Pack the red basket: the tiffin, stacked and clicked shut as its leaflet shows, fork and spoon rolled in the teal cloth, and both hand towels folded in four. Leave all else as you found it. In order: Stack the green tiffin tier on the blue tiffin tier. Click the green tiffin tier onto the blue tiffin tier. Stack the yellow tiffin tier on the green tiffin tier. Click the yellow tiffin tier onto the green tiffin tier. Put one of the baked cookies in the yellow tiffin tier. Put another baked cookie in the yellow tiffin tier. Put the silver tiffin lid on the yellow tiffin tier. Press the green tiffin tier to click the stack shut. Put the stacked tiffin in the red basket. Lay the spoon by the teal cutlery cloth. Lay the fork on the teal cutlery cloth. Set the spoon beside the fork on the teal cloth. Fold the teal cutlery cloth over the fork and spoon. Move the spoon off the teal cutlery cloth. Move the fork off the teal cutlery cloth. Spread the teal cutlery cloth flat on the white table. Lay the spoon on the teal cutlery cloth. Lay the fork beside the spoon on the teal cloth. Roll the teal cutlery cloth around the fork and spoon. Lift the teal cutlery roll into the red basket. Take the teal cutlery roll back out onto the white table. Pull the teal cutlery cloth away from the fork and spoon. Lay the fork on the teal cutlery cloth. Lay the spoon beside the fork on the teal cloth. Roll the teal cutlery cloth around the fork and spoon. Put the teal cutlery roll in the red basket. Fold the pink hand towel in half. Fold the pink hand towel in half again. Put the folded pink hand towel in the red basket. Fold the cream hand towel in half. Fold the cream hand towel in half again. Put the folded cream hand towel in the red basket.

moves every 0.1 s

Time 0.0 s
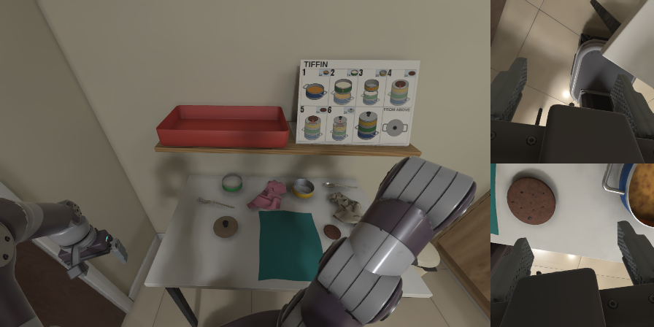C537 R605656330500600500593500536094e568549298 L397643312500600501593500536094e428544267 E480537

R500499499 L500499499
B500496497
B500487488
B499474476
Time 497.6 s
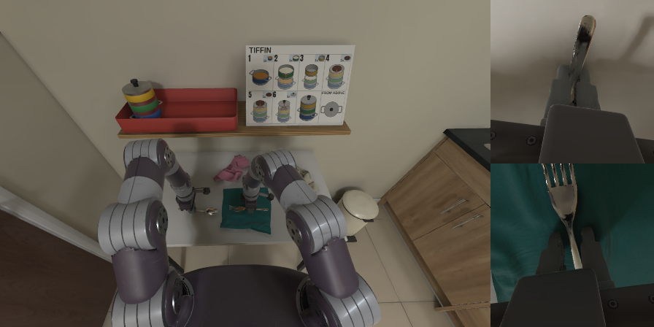C548 R507706359500600500499500600021e522589326 L439698354500600499498501600009e444578324 E500548

R500498499500500500494
R500499500500500500494
R501499500
hold
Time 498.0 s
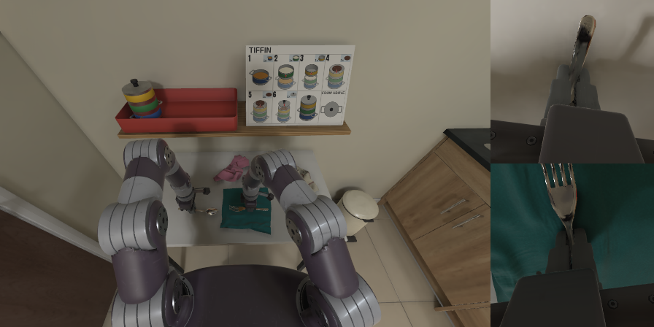C548 R507706359500600499499501600007e521589326 L439698354500600499498501600009e444578324 E500548

hold
R499497499
R498495499
R495496499
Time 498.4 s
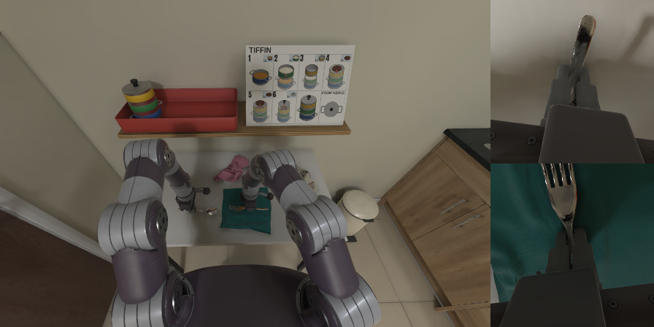C548 R506705359500600499499501600007e521588326 L439698354500600499498501600009e444578324 E500548

R493499499
R495501499
R498502499500500500515
hold
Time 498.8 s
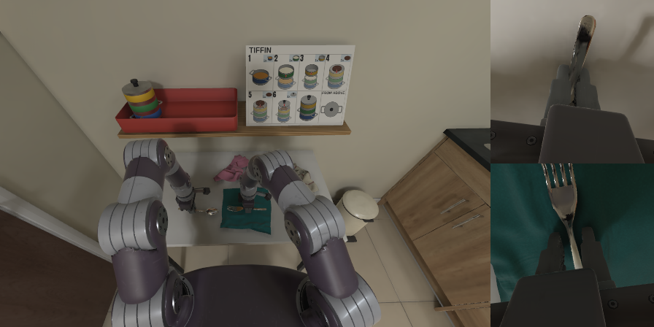C548 R504706359500600499499501600022e520589326 L439698354500600499498501600009e444578324 E500548

hold
hold
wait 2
R500496499 L501498499
R500492499501500501500 L502497499501500500500
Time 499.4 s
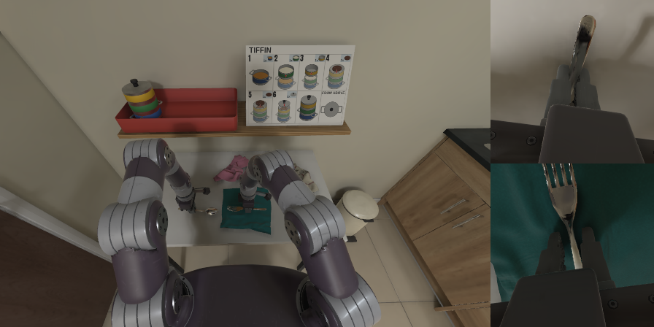C548 R504705359500600499499501600022e520589326 L439698353500600499498501600009e444578324 E500548

R501487499 L503497499
R502485498 L505497499
R506485497 L509497500
R513487495 L515497500
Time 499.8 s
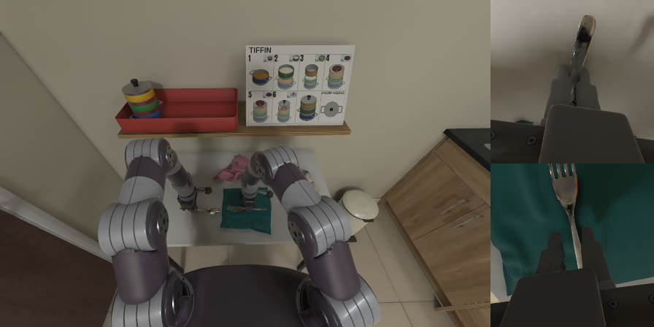C548 R505700358499600500499500600022e521584324 L441697354500600500498500600009e446577324 E500548

R526488493 L526497501
R538489491 L536497501
R547490489 L543497501
R549492487 L546498501
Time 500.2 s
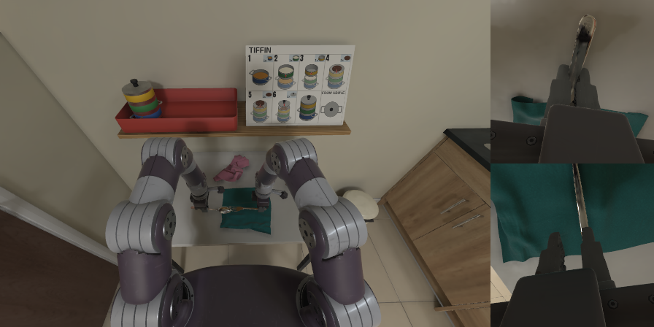C548 R522695355499600500499500600022e530577323 L457696355499600500498500600009e455577324 E500548

R545495486 L545498502
R537498486 L543499502
R532499484 L544500501
R530499483 L544501500
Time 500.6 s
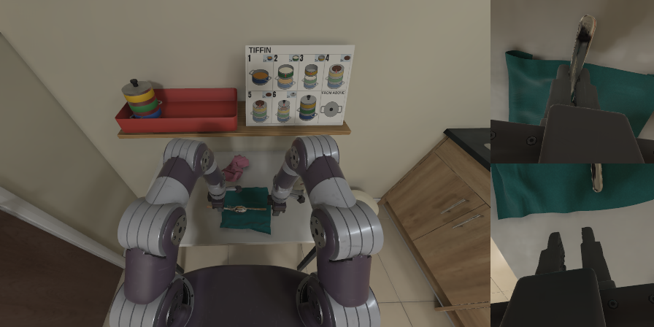C548 R537695349499600500499500600022e540573322 L475697355499600500498500600009e467578324 E500548

R527500482 L544501501
R524500482 L541501501
R521499483 L534502501
R517499484 L527502500
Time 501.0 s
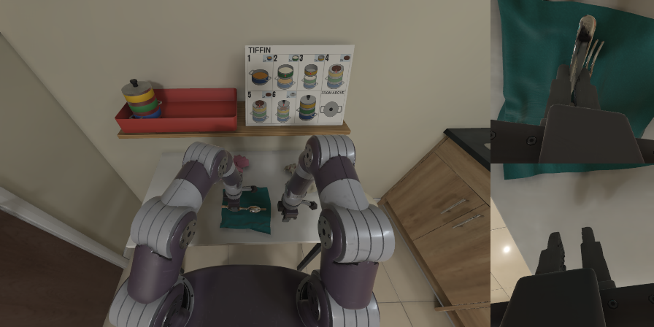C548 R547695342499600501499499600022e547571321 L491698356500600500498500600009e478581323 E500548

R512500486 L519504500
R509501488 L514505500
R506500491 L508506499
R504500494 L504504499
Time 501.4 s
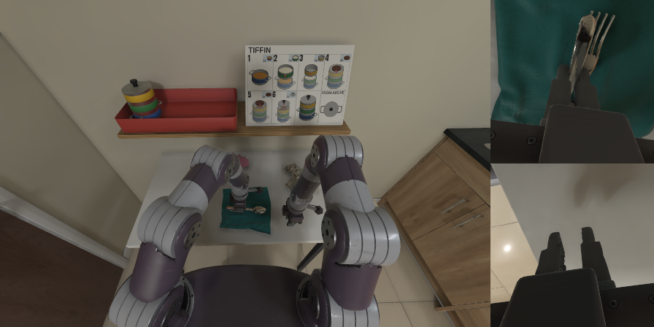C548 R551695338499600500499500600022e551571320 L496700356500600500498500600009e482583323 E500548

L501502499
R500499498
hold
hold
hold
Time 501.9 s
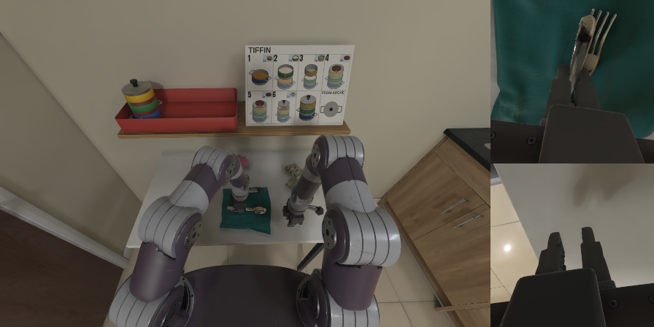C548 R551695338500600500499500600022e551570320 L497700356500600500498500600009e482584323 E500548

hold
R499499499 L499499500
R498499499 L498499500
hold
hold
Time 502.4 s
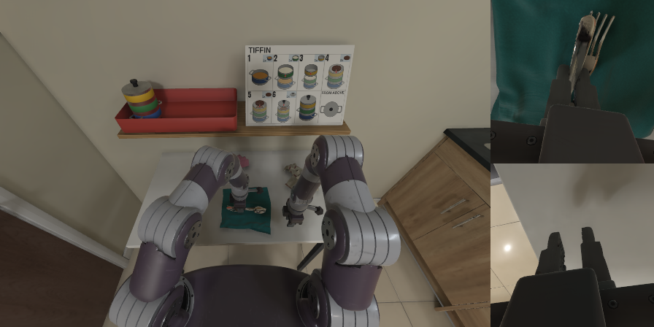C548 R551695338500600500499500600022e551570320 L496700357500600500498500600009e482584323 E500548

hold
L500500499
L500502500
L500503501
L499503501
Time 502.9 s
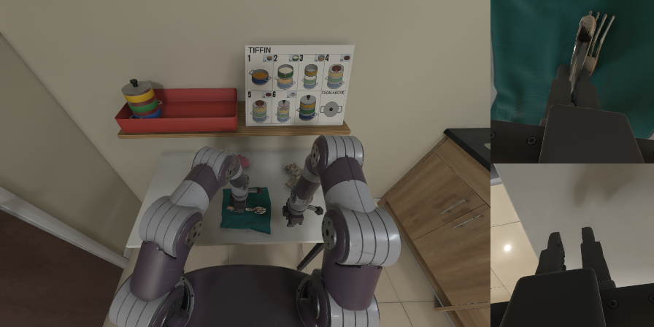C548 R551695338500600500499500600022e551570320 L496702357500600500498500600009e482585324 E500548

L499503500501500500500
L500503499
L500503499
L500502499
